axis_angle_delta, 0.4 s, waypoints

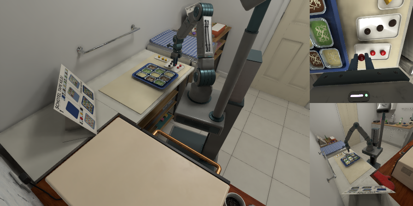R 344 -356 73, 0 0 -100, -23 -97 0, 20. Base. Camera 26 967 872, 25 -68 -69, -93 -38 3

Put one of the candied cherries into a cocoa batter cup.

position: 8.4 3.2 1.9; rotation: -0.20 0.98 -0.09 0.4; gripper: 1.6
base: 0.0 0.0 0.0
